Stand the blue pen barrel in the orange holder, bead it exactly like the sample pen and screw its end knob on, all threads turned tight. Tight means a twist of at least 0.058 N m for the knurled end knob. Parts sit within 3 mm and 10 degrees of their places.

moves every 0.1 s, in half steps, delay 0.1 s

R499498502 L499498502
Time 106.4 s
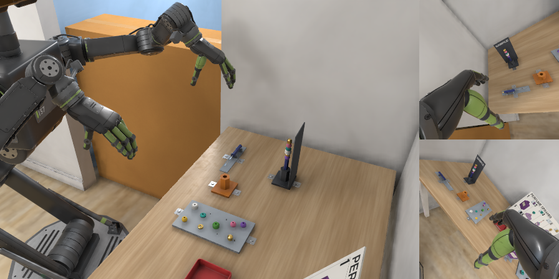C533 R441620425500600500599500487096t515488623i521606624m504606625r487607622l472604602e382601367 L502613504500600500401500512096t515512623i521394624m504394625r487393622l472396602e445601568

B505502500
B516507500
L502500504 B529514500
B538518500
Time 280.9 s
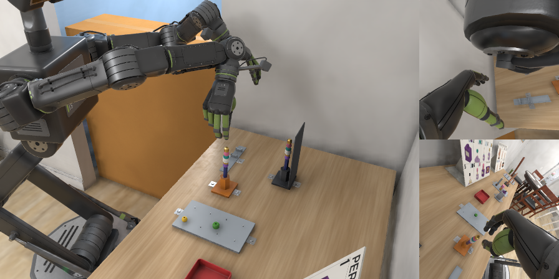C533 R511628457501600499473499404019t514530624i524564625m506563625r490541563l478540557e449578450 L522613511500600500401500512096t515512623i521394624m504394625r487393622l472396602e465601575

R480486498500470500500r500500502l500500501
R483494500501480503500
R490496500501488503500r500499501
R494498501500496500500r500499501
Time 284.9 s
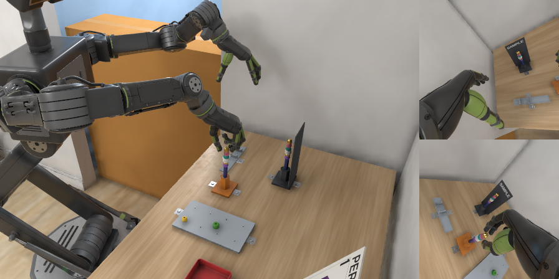C533 R512640455499600500598501520019t515530625i524563625m506564625r490540566l479539560e432579400 L522613511500600500401500512096t515512623i521394624m504394625r487393622l472396602e465601574

R498502499501458498500
hold
hold
hold
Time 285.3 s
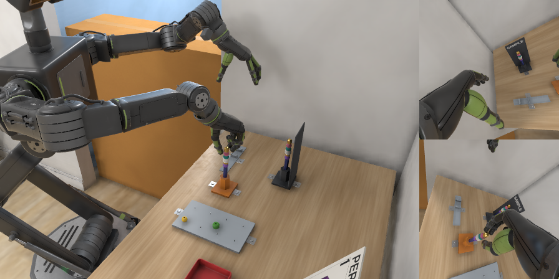C533 R512641454501600500586499551019t515530625i524563625m506564625r490540566l479539560e432586397 L522613511500600500401500512096t515512623i521394624m504394625r487393622l472396602e465601574

hold
R499498502
R498498503500498500500
hold
R497498501500500500500
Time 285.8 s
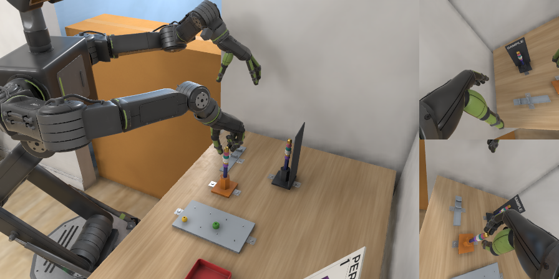C533 R512641455501600500586499552019t515530625i524563625m506564625r490540566l479539560e432586397 L522613511500600500401500512096t515512623i521394624m504394625r487393622l472396602e465601574

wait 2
Rt500506500i500495500m500496500
hold
Rt500506500i500494500m500496500
Rt500506500i500494500m500495500
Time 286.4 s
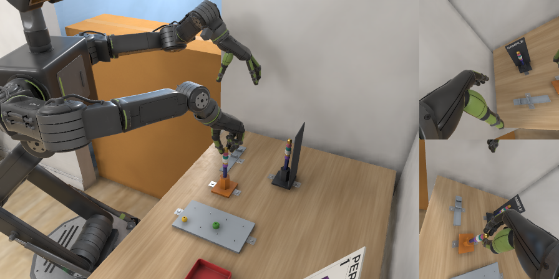C533 R512641455500600500586499552010t515534625i524559626m506560625r490540566l479539560e432586397 L522613511500600500401500512096t515512623i521394624m504394625r487393622l472396602e465601574

Rt500501499i500499499
R499498502i500500499m500495500
Rm500498500
Rt501512497i499493498m500497498r500500499l500500499
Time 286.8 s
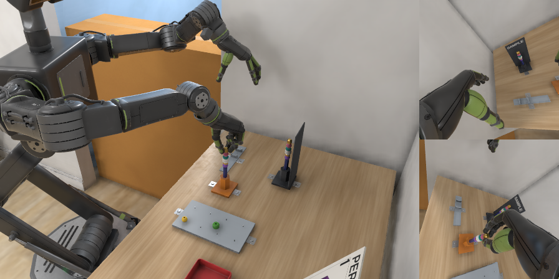C533 R512641455500600500586500551008t515534624i524559625m506556625r490540566l479539560e432586397 L522613511500600500401500512096t515512623i521394624m504394625r487393622l472396602e465601574

Rt502519495i498489498m500496497r500500497l500500497
Rt502519494i498489497m500495497l501500497
Rm500494497r500500497
Rr500500497l501501497
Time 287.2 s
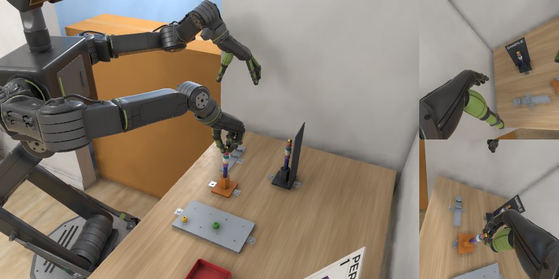C533 R512641455500600500586499552004t514538624i525558626m506556625r490540563l479539557e432586397 L522613511500600500401500512096t515512623i521394624m504394625r487393622l472396602e465601574

Ri497489496
Rr500500497
Rr500500497l500500498
hold
hold
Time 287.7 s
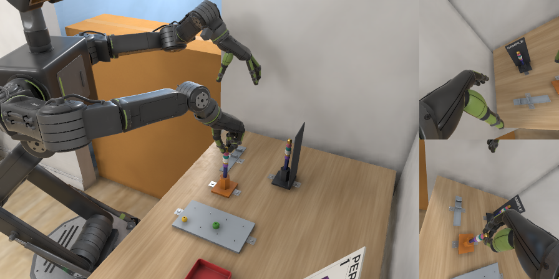C533 R512641455501600500586499552003t514538624i524558626m506555624r490540560l479540554e432586397 L522613511500600500401500512096t515512623i521394624m504394625r487393622l472396602e465601574

R495498504500532500500r500501498l500501498
R492500504500564500500
R491500506500580500500t503517494i497488496e513480523
R494500505500590500500t504519493i497487495m499493497r499501499l500501499e526490537
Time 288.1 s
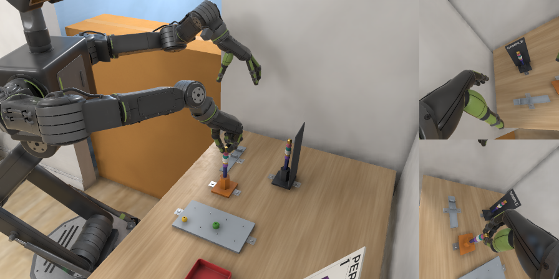C533 R512641455500600501595499531003t514538624i524557626m506555624r491540557l479541552e432582398 L522613511500600500401500512096t515512623i521394624m504394625r487393622l472396602e465601574

R498500503500600500500t506521492i497487495m499491496
R499500504500604500500t507522491i497487495m499490495r499502499
R499498504500604500500t509522491
R498498503500604500500t508522491i497489495
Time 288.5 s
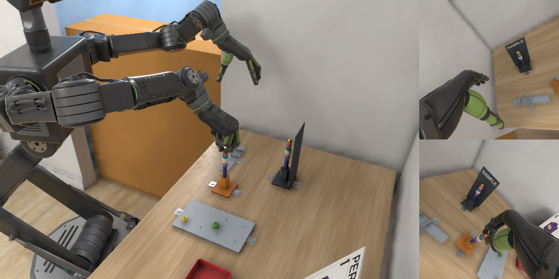C533 R512641456500600501592500462001t510540624i525555626m505556625r490542556l478542551e438578409 L522613511500600500401500512096t515512623i521394624m504394625r487393622l472396602e465601574

R498498503500588500500t509519493i497490496m500492496
R496498502499550502500t509514495i498494497m501494497
Rm500492496
Rt511515494i497493497m500489495
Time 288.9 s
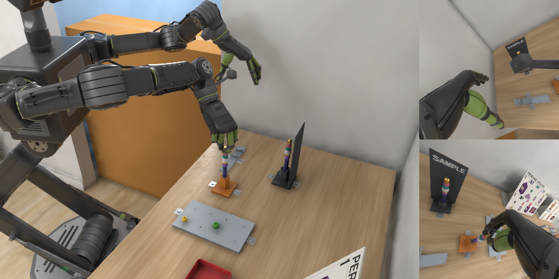C533 R512641457500600500555500417000t506542622i524553625m506558625r490542556l478542551e445578424 L523613511500600500401500512096t515512623i521394624m504394625r487393622l472396602e465601574

Rt512517493i497492497m499488494
R497496498500490500500t512514495i497493497m500491496
R497496498500464500500t511510497i498495498m500493497
R498496496500454500500t511507499i498496499m501494498
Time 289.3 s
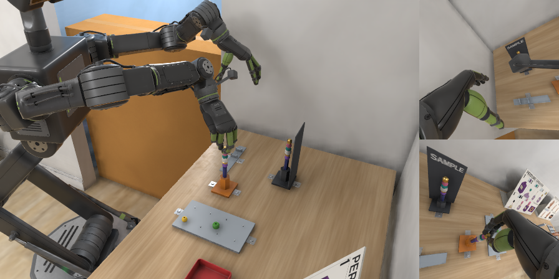C533 R511641457500600500557500418000t506542622i525554625m505557625r490542556l478542551e445578423 L522613511500600500401500512096t515512623i521394624m504394625r487393622l472396602e465601575

R496496495500470500500t510506499i498496499m500495498
Rt509505499i498496499
R498498499t506505499i498496499m500497499l500500501
Rt506505499r500500501
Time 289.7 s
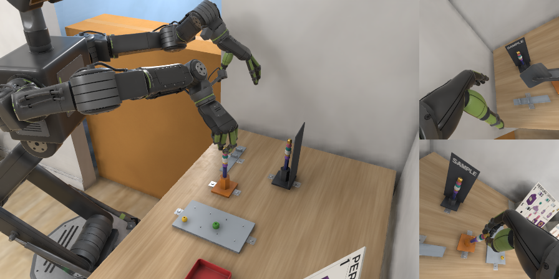C533 R511641456500600500573500432002t510540623i525556626m506557625r490542556l478542551e443578418 L522613511500600500401500512096t515512623i521394624m504394625r487393622l472396602e465601575

Rt506504499i498497499m500498499
Rt505499500i499502499m500501500r500500502l500500502
Rt505492501i500508500m500506500r500498506l501498505
Rt503489501i500510500m501508500r500499505l501498506
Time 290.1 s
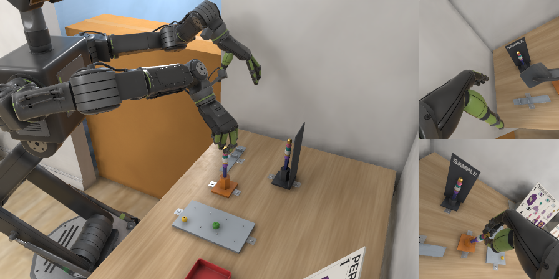C533 R511641457500600500573500432006t513537624i525558626m506559625r490542558l478542552e443578418 L522613511500600500401500512096t515512623i521394624m504394625r487393622l472396602e465601575

Rt502490500i500508499m501508500r500499503l500499503
Rt501494500i499504500m500504500r500500502l500500502
Rt500498500m500501500r500500502l500500502
hold
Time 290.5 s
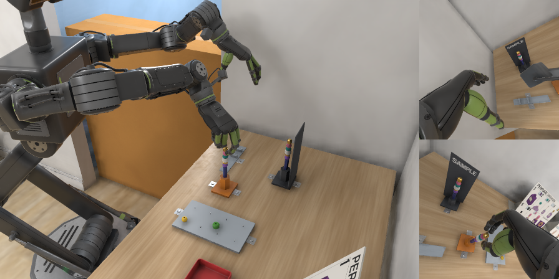C533 R511641456500600500573500432025t515527625i524567626m506567625r490541563l478540558e443578418 L522613511500600500401500512096t515512623i521394624m504394625r487393622l472396602e465601574

R497494501r500500502
R497486501
R497474501500496500500
R498460499500488500500r500499501l501499501
R497452498500478500500
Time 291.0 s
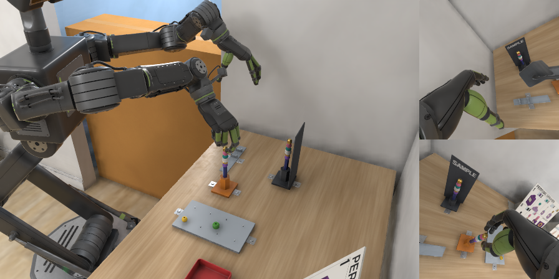C533 R511639456500600500574500433024t515527625i524567626m506566625r490541565l478540559e442577417 L522613511500600500401500512096t515512623i521394624m504394625r487393622l472396602e465601574

R495450497500464500500
R493452493501456498500e471484461
R492460487501458498500
R491468484500468500500
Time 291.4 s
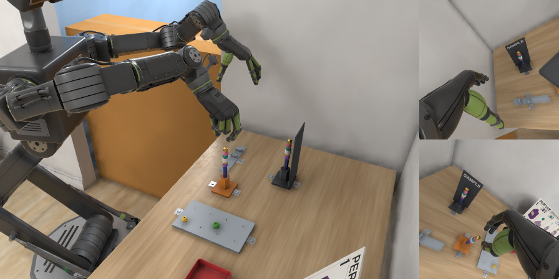C533 R511629456500600500588500452024t515527625i524566626m506566625r490540566l479539560e437573411 L522613511500600500401500512096t515512623i521394624m504394625r487393622l472396602e465601575

R492480490500478500500
R495488494500488500500
hold
hold
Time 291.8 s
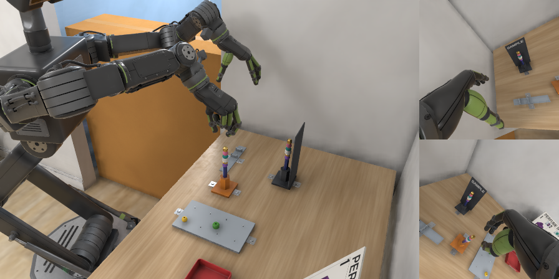C533 R510624453500600500595500469024t515527625i524566626m506566625r490540566l479539560e433572405 L522613511500600500401500512096t515512623i521394624m504394625r487393622l472396602e465601574

hold
hold
hold
hold
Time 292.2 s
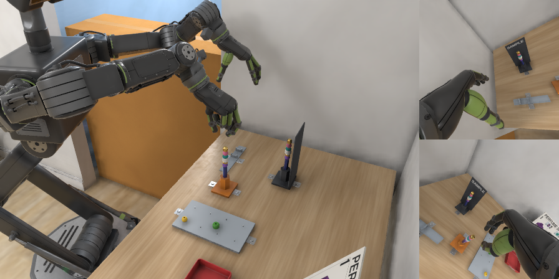C533 R510624453500600500595500469024t515527625i524566626m506566625r490540566l479539560e433572405 L522613511500600500401500512096t515512623i521394624m504394625r487393622l472396602e465601574

hold
hold
hold
hold
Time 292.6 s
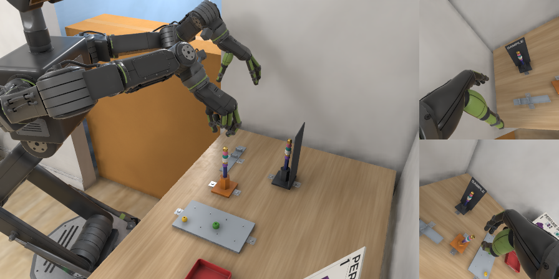C533 R510624453500600500595500469024t515527625i524566626m506566625r490540566l479539560e433572405 L522613511500600500401500512096t515512623i521394624m504394625r487393622l472396602e465601574

done
